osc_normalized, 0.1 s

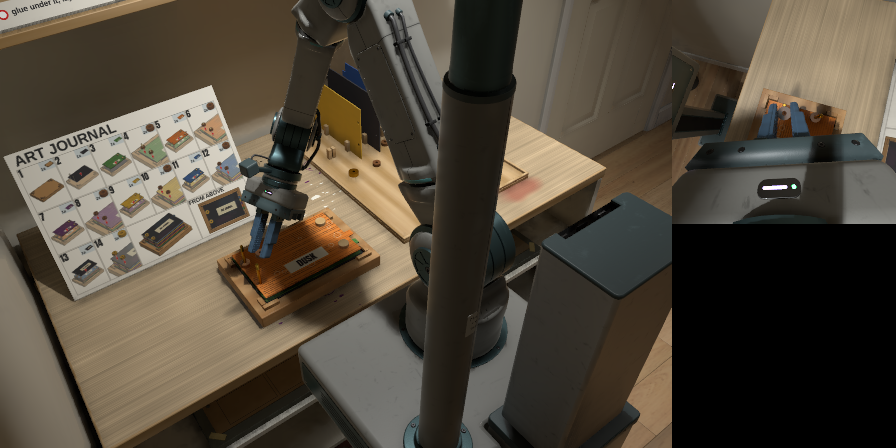R 396 157 122, -22 55 -80, 93 36 -1, 18. Base. Camera -352 448 863, 64 -39 -66, -56 -83 -5

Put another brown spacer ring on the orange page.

[-0.011, 0.026, -0.011, 0.000, 0.000, 0.000, 1.00, 0.000, 0.000, 0.000]
